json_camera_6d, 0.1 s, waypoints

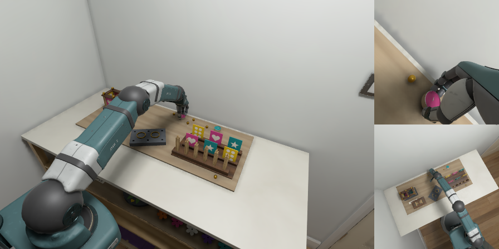R -30 -53 1190, -5 79 62, 38 -56 74, 32, tips 15 21 124, 22 68 125, 4 69 125. Base. Camera 724, 4 -79 -62
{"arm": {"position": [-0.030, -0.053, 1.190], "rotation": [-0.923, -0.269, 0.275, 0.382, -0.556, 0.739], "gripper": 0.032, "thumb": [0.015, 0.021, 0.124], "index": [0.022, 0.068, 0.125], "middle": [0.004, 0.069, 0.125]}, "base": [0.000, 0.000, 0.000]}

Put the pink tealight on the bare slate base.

{"arm": {"position": [-0.047, -0.059, 1.164], "rotation": [-0.926, -0.257, 0.275, 0.375, -0.559, 0.740], "gripper": 0.018, "thumb": [0.015, 0.027, 0.124], "index": [0.021, 0.065, 0.125], "middle": [0.004, 0.068, 0.125]}, "base": [0.000, 0.000, 0.001]}
